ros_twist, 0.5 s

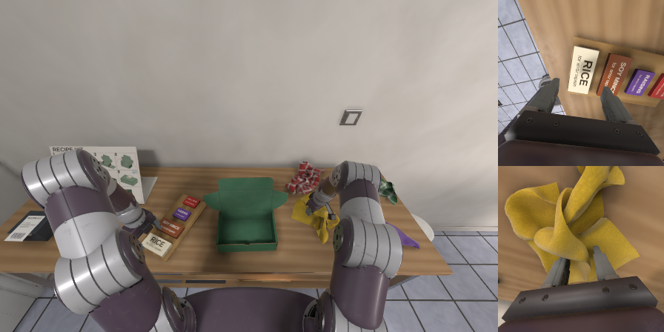R 521 -313 873, 16 -1 -99, -47 88 -8, 45. L 348 395 959, 0 0 -100, 92 -40 0, 78. Base. Camera 25 1 1653, 72 0 -69, 0 -100 0

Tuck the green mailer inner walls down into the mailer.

right_twist: {linear: {x: -0.001, y: -0.001, z: 0.000}, angular: {x: 0.00, y: 0.00, z: 0.00}}
right_gripper: {position: 0.035}
left_twist: {linear: {x: 0.000, y: 0.000, z: 0.000}, angular: {x: 0.00, y: 0.00, z: 0.00}}
left_gripper: {position: 0.078}
cmd_vel: {linear: {x: 0.000, y: 0.000}, angular: {z: 0.000}}
